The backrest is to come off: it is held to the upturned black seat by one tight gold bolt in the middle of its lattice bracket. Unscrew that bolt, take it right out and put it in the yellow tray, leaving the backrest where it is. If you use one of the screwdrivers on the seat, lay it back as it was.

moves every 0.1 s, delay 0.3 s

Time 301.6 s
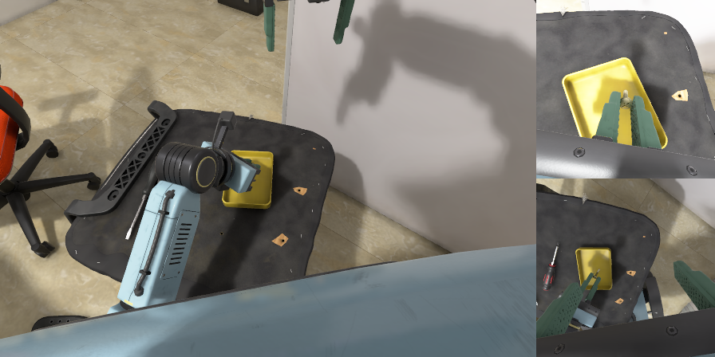C559 R514571360499600501598501518110e576525319 L487629332537577552581500442014e448610236

L497500499
L493501498e503501495
L492506498e508501492
L494512499e506501492
L496516500
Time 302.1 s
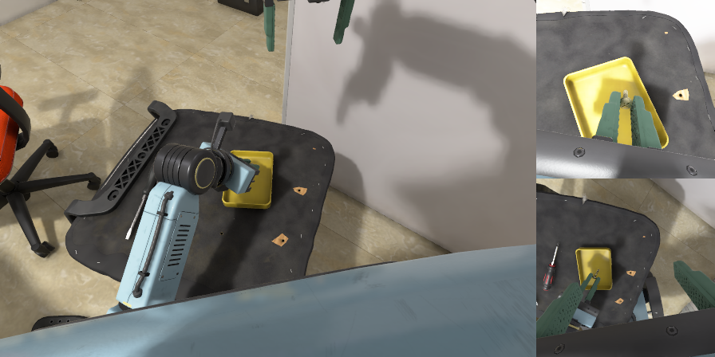C559 R514571360499600501598501518110e576525319 L486629332537577552581500442014e448610236

L499516500
L500514500
L500511500
L500508500
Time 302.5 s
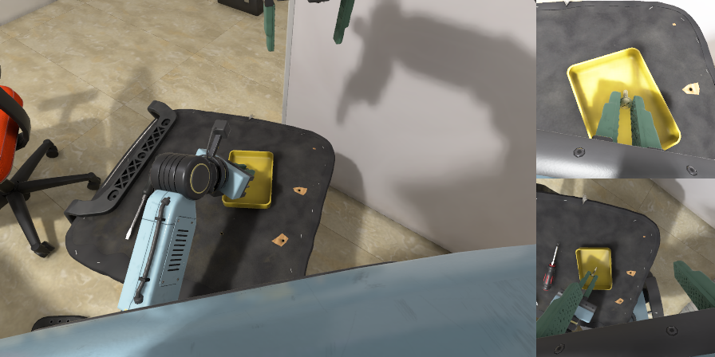C559 R514571360499600501598501518110e577525319 L484634331538577552581500441014e450610233

L500504500
L500502500
hold
hold
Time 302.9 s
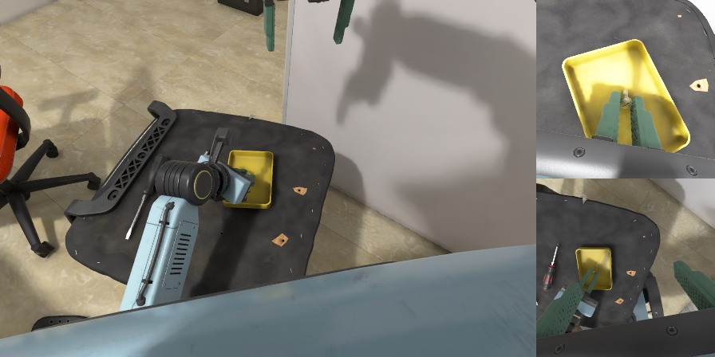C559 R514571360499600501598501518110e576525319 L484639331538577552581500441014e450611232

L500501500500500500516
hold
hold
L500500500
L500499500
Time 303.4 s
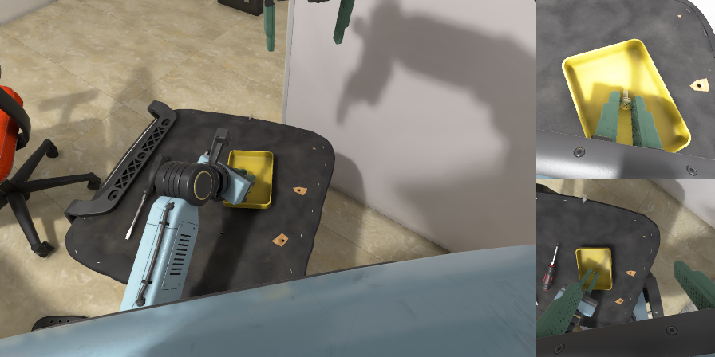C559 R514571360499600501598501518110e576525319 L484639331538576552581500441023e450611231

L499497499
L498493497
L497489496
L496483495
L495477493e497500500
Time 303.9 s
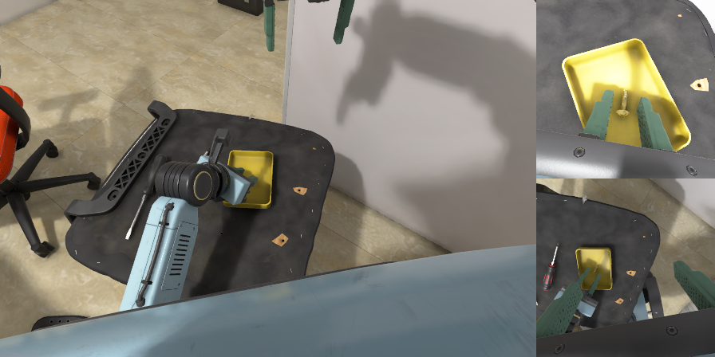C559 R514571360499600501598501518110e576525319 L484638331538576552581500441030e450611231

L495472492e502499501
L495467493e514498502
L495467493500500500540e515497504
L495470494500500500540e507498507
